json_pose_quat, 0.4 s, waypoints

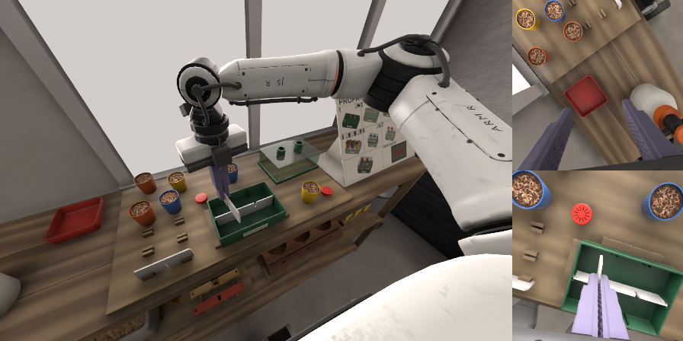R 445 -69 913, 0 0 -100, 20 -98 0, 2. L 537 298 1118, 0 0 -100, -91 41 0, 70. Base. Camera 147 -33 1245, 69 -29 -66, -39 -92 0
{"right": {"position": [0.445, -0.069, 0.913], "rotation": [0.000, -0.995, -0.102, 0.000], "gripper": 0.002}, "left": {"position": [0.537, 0.298, 1.118], "rotation": [0.000, 0.543, -0.840, -0.001], "gripper": 0.070}, "base": [0.000, 0.000, 0.000]}

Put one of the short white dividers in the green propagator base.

{"right": {"position": [0.447, -0.091, 0.900], "rotation": [-0.003, -1.000, -0.023, 0.001], "gripper": 0.000}}
